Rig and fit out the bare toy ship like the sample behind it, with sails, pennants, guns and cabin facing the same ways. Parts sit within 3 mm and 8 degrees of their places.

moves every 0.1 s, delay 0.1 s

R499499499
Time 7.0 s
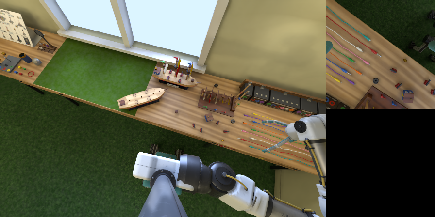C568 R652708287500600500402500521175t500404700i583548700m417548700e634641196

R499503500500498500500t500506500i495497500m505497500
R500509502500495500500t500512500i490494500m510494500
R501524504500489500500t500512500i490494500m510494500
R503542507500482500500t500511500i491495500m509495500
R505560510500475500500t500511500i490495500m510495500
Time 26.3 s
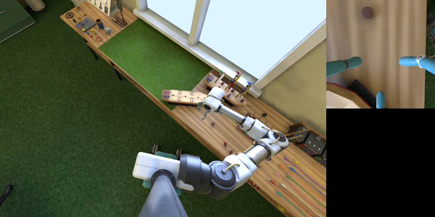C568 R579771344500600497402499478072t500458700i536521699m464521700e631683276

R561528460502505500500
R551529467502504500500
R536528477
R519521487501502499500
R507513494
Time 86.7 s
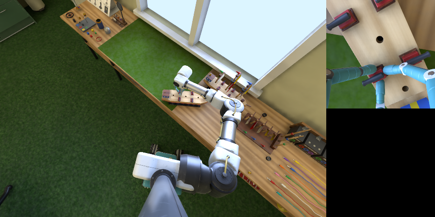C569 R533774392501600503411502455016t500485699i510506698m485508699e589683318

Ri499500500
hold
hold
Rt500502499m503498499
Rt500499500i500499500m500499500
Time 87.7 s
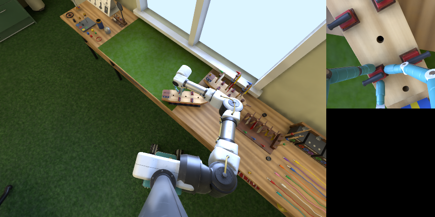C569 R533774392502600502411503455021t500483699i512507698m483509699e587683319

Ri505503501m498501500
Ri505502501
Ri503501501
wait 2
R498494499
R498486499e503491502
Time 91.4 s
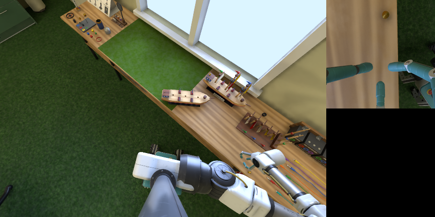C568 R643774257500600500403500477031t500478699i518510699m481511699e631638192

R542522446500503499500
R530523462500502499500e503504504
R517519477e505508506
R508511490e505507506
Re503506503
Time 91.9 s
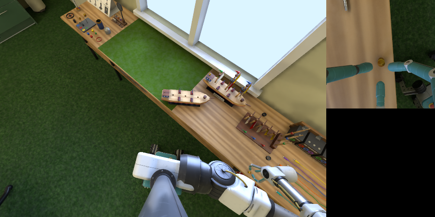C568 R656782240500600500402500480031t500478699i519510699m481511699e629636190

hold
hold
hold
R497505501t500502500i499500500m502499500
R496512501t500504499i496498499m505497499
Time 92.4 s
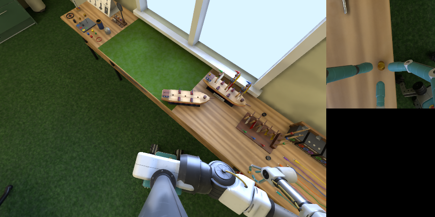C568 R657783239500600500402500480031t500478699i519510699m481511699e629637190

R496521501t500502500i499500500m501499500
R498525500t500503499i496498499m504498499
R499525500t500499501i501501501m499501501
R498522500
R498514501
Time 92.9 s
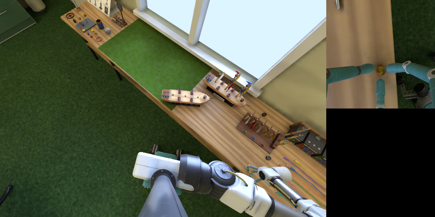C568 R656792239500600500402500480024t500481699i516509699m484509699e632640194

R498507500m499501500
hold
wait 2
Rt500504500i497498500m503498500
Rt500506500i495497500m504497500
Rt500506500m504497500
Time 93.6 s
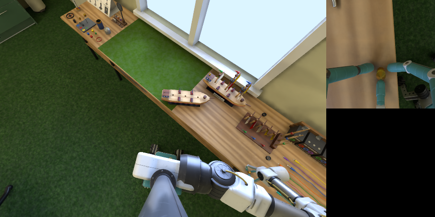C568 R656795239500600500402500480027t500480700i517510700m483510700e634642197

Rt500505500i496497500m504497500
Rt500505498i494497498m506497498
Rt500501500i498499500m502499500
hold
Ri499499500
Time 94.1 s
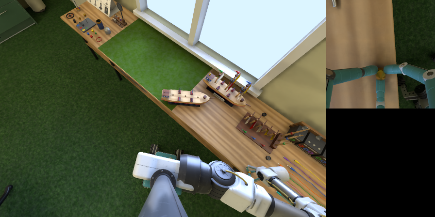C568 R656795239500600500402500480012t500488699i511506699m489506699e634642197

Rt500505498i493496497m507496497
Ri494496497m506497497
Ri495497498m505497498
Rt500505499i495497499m505497499
Ri494496498m506496498
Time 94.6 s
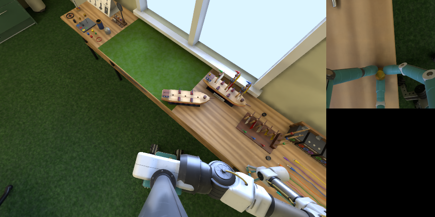C568 R656795239500600500402500480011t500488699i510506699m490506699e634642197

Ri493496498m507496498
Ri494496498m506496498
R498499501t500504499i496497499m504497499
Rt500503499i497498499m503498499
Rt500502499
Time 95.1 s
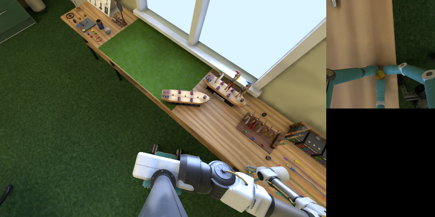C568 R656795239500600500402500480011t500488700i510506700m490506699e634642197

Ri498498499m502498499
Rt500501499
hold
Rt500502500
R497495502t500506499i494497498m506497498
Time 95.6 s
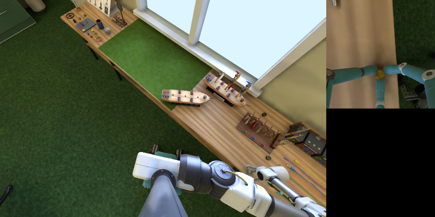C568 R656795239500600500402500480012t500487699i510506700m489506700e634642197

R495487504i493496497m507496497
R487477514i494496498m506496498
R475469530t500503499i496497498m504497498e495494492
R463467546i497498499m503498499e498500496
R455469558t500502499i498498499m502498499e503506504
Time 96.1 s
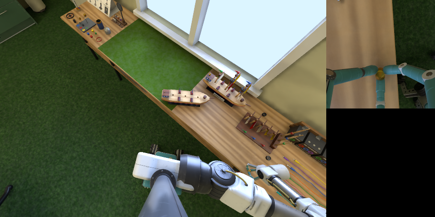C568 R653790243500600500402500480011t500488700i510506699m490506699e632640195

R450474564e509512515
R448478566t500502499i498498499e513518524
R447481567t500503499i497498499m503498499e516521532
R447483567t500504499i495497499m505497499e517525539
R447485568t500505499i494496498m506496498e518527545
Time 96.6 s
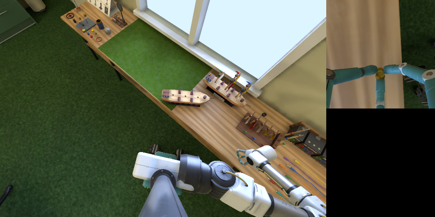C568 R637780264500600500402500480012t500488699i510506699m489506699e635645199

R446486567
R445486567500500501500t500504499i496497498m505497498
R444486566t500503499i497497499m504498499
R443486565i498498499m503498499
R442486564t500502499m502498499
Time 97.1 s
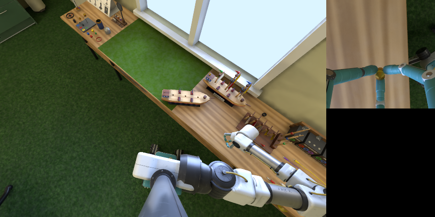C568 R616774291500600499402500480011t500488700i510506700m490506699e642656220

R441486563i498499499e500524574
R440486562m501499499e495521577
R439486560e489518579
R438486559i497497499m503498499e484516578
R437486558t500505499i495496498m506496498e479513577
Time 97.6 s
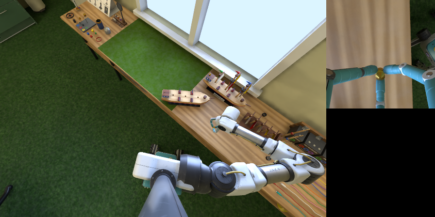C568 R590769319499600499402499480012t500488699i510506700m489506699e642666250

R436486557i494495497m507495497e473512576
R435485556t500506498
R434485555t500505498i495497498m505497498
R433485553t500504499i496498499m503498499
R432486553t500504499i496497499m504497499
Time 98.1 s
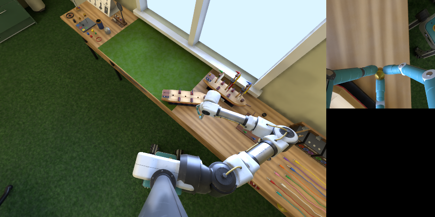C568 R566764341500600499402499480010t500488699i510505699m490506699e631672282

R431486551t500505498i494496498m506496498e450502563
R430486551t500505498
R430487550i496496498m504496498
R429488550t500504499
R429490550t500505499i494496498m506496498
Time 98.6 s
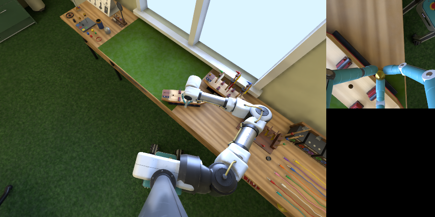C568 R542759360500600499402499480011t500488699i510506699m490506699e610673307

R429492550
R430496549e427499537
R432501548501500501500i495496498m505496498e424500532
R442508540t500504499i496497499m504497499
R458515528t500503499i497497499m503498499
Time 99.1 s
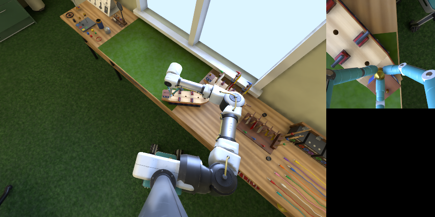C569 R512757382499600498402499480011t500488699i509506699m490506699e582673324

R476515516501500500500t500502499i498498499m502498499
R489510507i499498499
Rm502499499
Rt500503499i497498499m503498499
R499500499500500500500t500505498i494496497m505496498
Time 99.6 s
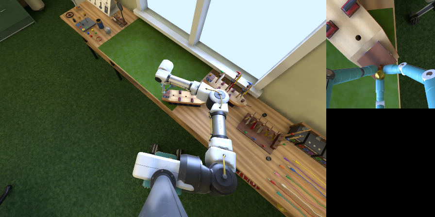C569 R502762390499600499402499480012t500487699i510506699m489506699e569675328

Rt500506498i493496497m506495498
R499499499
R499499499m507496498
R499501497501500500500
R500504496
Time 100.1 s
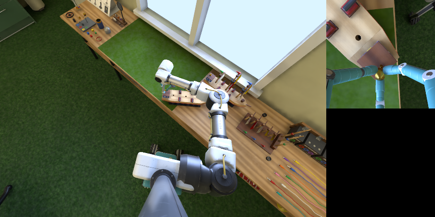C569 R502762390499600499402499480010t500488699i509506699m489505699e568675328

R500507495
R500509497
R499509498
R498508499
R498505499
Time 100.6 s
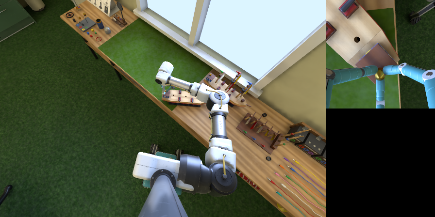C569 R502764389499600500402499480010t500488699i509506699m490506699e569677327

hold
R499500499
hold
Ri495495498m506495497
hold
hold
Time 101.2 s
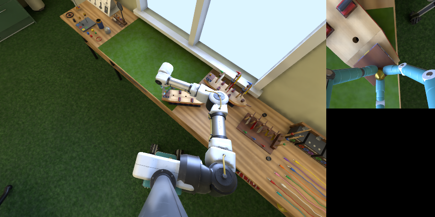C569 R502766389499600499402499480010t500488699i509506699m490506699e569678327

hold
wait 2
Rt500503499i497498499m503498499
Rt500499500i500500501m500500501
Ri501500500m499500500
Rt500498500i501501500m499501500
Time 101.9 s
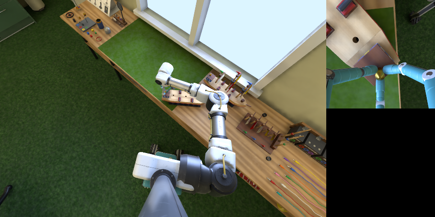C569 R502766389499600499402499480011t500488699i510505699m490506699e569678327

Rt500498500i502501499m498501499
Rt500497500i503501500m497501500
Rt500495500i506503500m495503500
Ri505503500m495503500
Rt500497500i504503500
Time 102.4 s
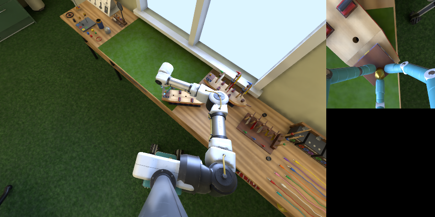C569 R502766389499600499402499480020t500483699i514507699m486507699e569678327

hold
hold
hold
R499494498
R499485499
R503474497
